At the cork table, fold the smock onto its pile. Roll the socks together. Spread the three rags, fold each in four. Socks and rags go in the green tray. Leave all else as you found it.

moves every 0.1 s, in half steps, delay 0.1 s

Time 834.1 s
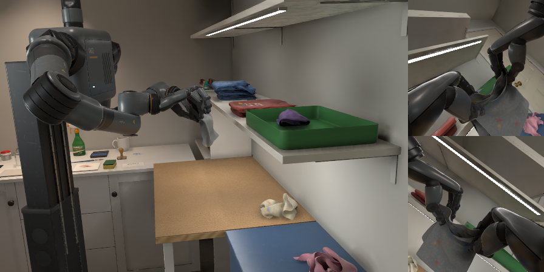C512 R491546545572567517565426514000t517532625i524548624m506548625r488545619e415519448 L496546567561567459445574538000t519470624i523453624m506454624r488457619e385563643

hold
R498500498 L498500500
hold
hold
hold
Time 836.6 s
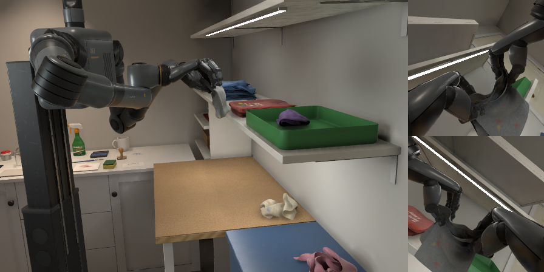C512 R502522542577562514561421512001t516531625i524548624m506549625r487547620e420510447 L507521564564562455450579536000t519470624i523453624m506454624r488457619e410566641

R529452486503498492500t502520494 L529452488496498494500
R535456482501498492500 L533456484496498494500
R544470475500498494500 L542470477496496496500
R550484469500496498500 L546484471498496498500e554490480
R550494465500494500500t502522493i499490496 L544492467500496498500e555486492
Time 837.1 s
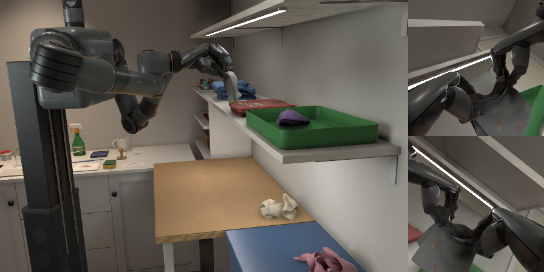C512 R511511538581557516556418512001t516531625i524548624m506549625r487547620e419503446 L515511560568557454452582532000t519470624i524453624m506453624r488457619e424565633

R548494465502494500500 L542496467500494498500e545486481
R547496463502494500500 L542496465500494500500e545484481
R545496463500494498500t502520494i499491497 L540496465500494500500e545482483
R540500467500494500500 L534498468500494500500e539484487
R532500472500496500500 L528500472500496498500e533484492
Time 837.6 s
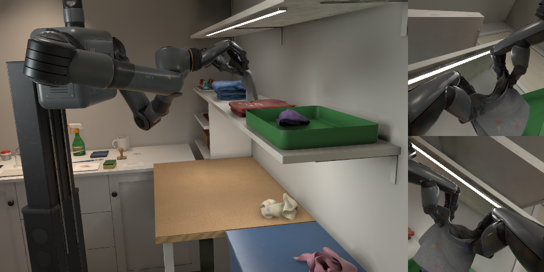C512 R525509527580557521555418515001t516531625i524547624m506548625r487547620e417500444 L528509550570557458451582530000t519470624i524453624m506453624r488457619e438561629

R523498480500496500500 L521500481500496498500e522488494
R517498487 L513500489
L504498494
R500500498
hold
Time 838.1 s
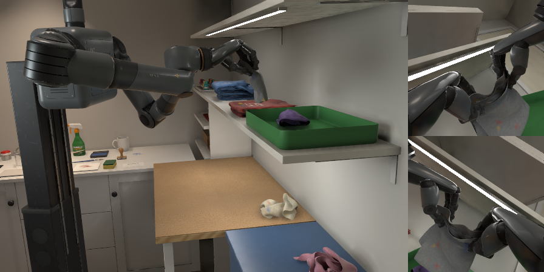C512 R530509523579557523555418516001t516531625i523547624m506548625r487547620e417500444 L533509546572557460451582528000t519470624i523453624m506453624r488457619e443558627

hold
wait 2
L500500500
hold
R502498498 L502500496
R506498494 L507500492e514492503
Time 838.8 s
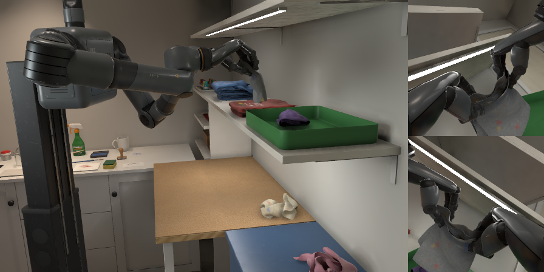C512 R530509523579557523555418516001t516531625i523547624m506548625r487547620e417500444 L532509546572557460451582528000t519470624i524453624m506453624r488457619e443558626

R513500487500498500500 L511500489e520488505
R517500483 L517500485500498500500e522486499
R523502480500498500500 L521500479e521488489
R526500476 L524500474e525484490
R528500472500498500500 L526500472500498500500e530478494
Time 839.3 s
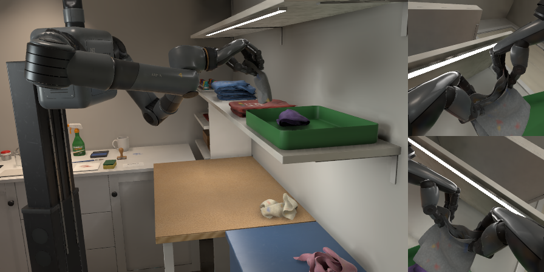C512 R534509519579557524555418517001t516531625i523547624m506548625r487547620e417501444 L536509542572557460450582528000t519470624i524453624m506453624r488457619e448556626

R530502474500496500500 L528500476e527480490
R530502476 L528502476500498500500e519486481
R530500476500498500500 L528502476e523484484
R530500474500496500500 L526502476500498500500e527478492
R532502476 L528502476500496500500e525478490
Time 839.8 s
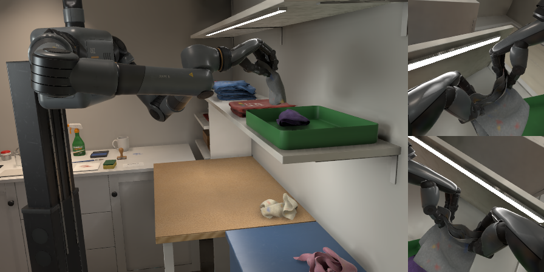C512 R542510512578557526554418518001t516531625i523547624m506548625r487547620e419506446 L544509535572557461450582527000t519470624i524453624m506453624r488457619e455551622

R532502476500498500500 L528502476e525478488
R532502476500496500500 L528502478500498500500e527476492
R532502478 L527502480500498500500e523476488
R532502478500498498500t502522493 L528502478500496500500e521476485
R532500478500496498500t502521494 L528504478e525472490
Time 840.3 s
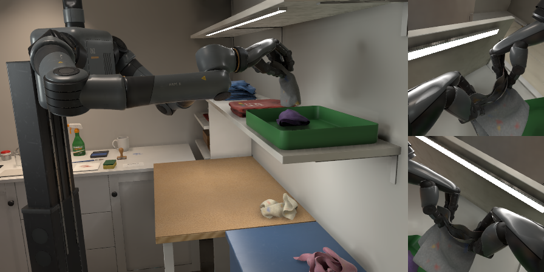C512 R551511505577558528554418520001t516531625i523547624m506548625r487547620e423517450 L552510528573557464449582526000t519470624i524453624m506453624r488457619e462544619

R533504480500496500500t502524492i499490496 L529502480500498500500e521474485
R533504480500496500500t503527491i499489495m500493497r500499500 L531502480498496500500e519474483
R533502480 L529504480e523470488
R535502482500498500500t502522493i499491496m500494497 L529504482500496500500e519472485
R535502484498496500500t502520493i499491496 L529502484502496502500e517472481
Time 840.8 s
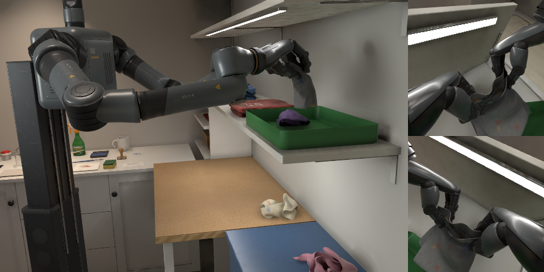C512 R560511499576557531553418522001t516531625i524548624m506549625r487546620e430526459 L560511522574557466448582524000t519470624i524453624m506453624r488457619e468537616

R535504484498496502500t502521493 L529504482502496502500e519468483
R535502482500496502500t503525491i499488495m500493496r500499500 L531504484500496502500e521464485
R535504484500496502500t502520494i499491496m500494497 L531504486500496502500e519462485
R535506486498496502500t502523493i499489496 L531504486500496502500e513466479
R535504486498496502500t502524492 L531504486502494502500
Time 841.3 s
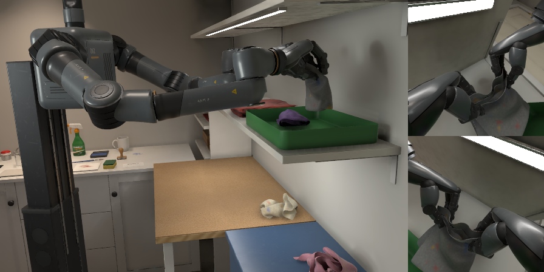C512 R570513495574558534553419525001t516531625i524547624m506548625r488545620e439526466 L569513517575559469445581522000t519470624i524453624m506453624r488457619e473527611

R535504484498496502500 L531506486502494502500
R535506484498494504500t502521493i499491496 L529508484502496504500
R535508484498494504500t503525491i499489495m500493496 L529510484502496504500
R535512486498496506500t503528490i499487494m500492496 L529512486502494504500
R531518488496498506500t503531488i499485493m500491495r500499499 L525518488502496506500
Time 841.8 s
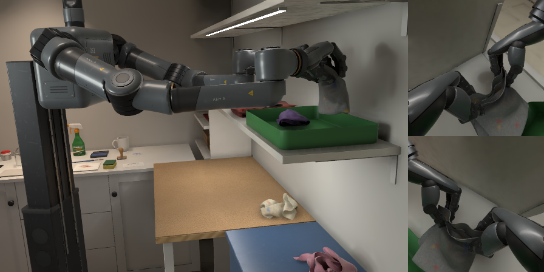C512 R580515491570561537554421529001t517531625i524548624m506549625r488545620e451519475 L578515513574562474442579520000t519470624i523453624m506453624r488457619e474520601

R519524493495498508500t504533486i499483492m500490495 L515526493503498508500
R504534498495500508500t504536484i498481491r500499499 L502532496503498508500
R496536498495502508500t504531488i499484493m500491496 L496534498501498508500
R494538498495500508500t502524492i499489496m500493497r500501501 L492538497501500508500
R492536497493500508500t502520494i499492497m500495498r500502501 L492538499503500508500
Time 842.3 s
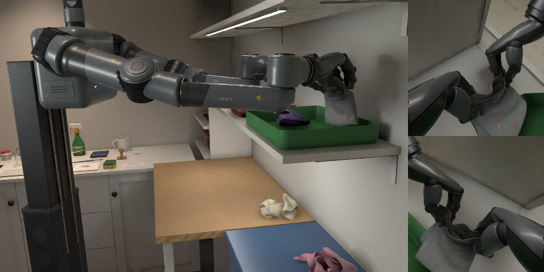C512 R584523489565567536559426532000t516531625i523547624m506548625r488544619e456514482 L582523511570567477436574520000t519470624i524453624m506453624r488457619e472517593

R490536499493500510500m500495497 L488536499503500510500
R484532497493500512500 L482532499503500512500
R476528498493500512500 L478528497505500512500
R472526496493500512500t502523493i499489496m500494497 L474526496505500512500
R470526496495500512500t503527490i499488494m500493496r500499500 L470526496505500512500
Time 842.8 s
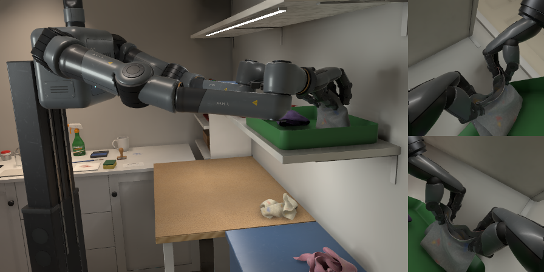C512 R581532488559575532565433537001t516531625i524548624m506548625r488546620e453517478 L578532511563575479429566523000t519470624i524453624m506453624r488457619e471521593

R472526496493500512500t503530489i499486494m500492496 L470524496505500514500e497512510
R472526496493500514500t504533487i499485493m500491495 L474524498505500514500
R472526498493500516500t504536485i499484492m500490495r500498499 L476526500505500516500
R472524496491500515500t505537483i499483491 L472526498505500516500
R472522494491500515500 L470522496507500517500
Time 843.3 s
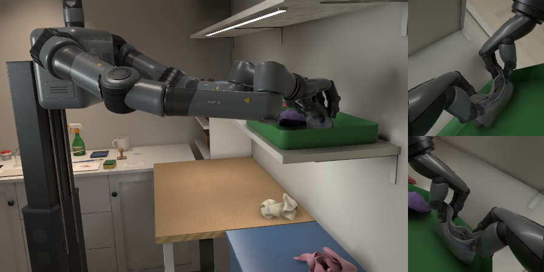C512 R572540488549583527573444540000t516531625i524547624m506548625r488545620e447518469 L570540510553583483421555526000t519470624i524453624m506453624r488457619e469525595

R470520494491500517500t504536484m500490494 L470520496507500519500
R468518496489498517500 L468518498507500520500
R468514496489498519500 L468514496506500522500e502494498
R472510494489500519500 L472512498507500520500e506488498
R476506494491500517500 L476508498507500517500e506486498
